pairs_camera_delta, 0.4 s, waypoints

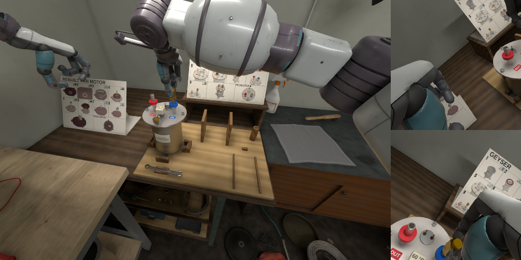R -88 -151 560, 0 76 65, 21 -63 75, 9, tips 22 39 153, 23 80 154, 9 55 87. L -411 -156 502, -1 77 64, -38 59 -71, 24, tips 24 -27 133, 25 -89 135, 9 -55 93. Base. Head 11 40. Camera 573, 0 -77 -64

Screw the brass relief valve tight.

R: position x=+0 y=+0 z=+0 rotation rx=+0.0 ry=+0.0 rz=+0.0 grip=+5 thumb thumb_x=-7 thumb_y=-2 thumb_z=-1 index index_x=+8 index_y=+3 index_z=+0 middle middle_x=+0 middle_y=+0 middle_z=+0 | L: position x=+0 y=+0 z=+0 grip=+1 thumb thumb_x=+0 thumb_y=+0 thumb_z=-1 index index_x=+0 index_y=+0 index_z=+0 middle middle_x=+0 middle_y=+0 middle_z=+0 | base forward=+0 left=+0 turn_left=+0.0
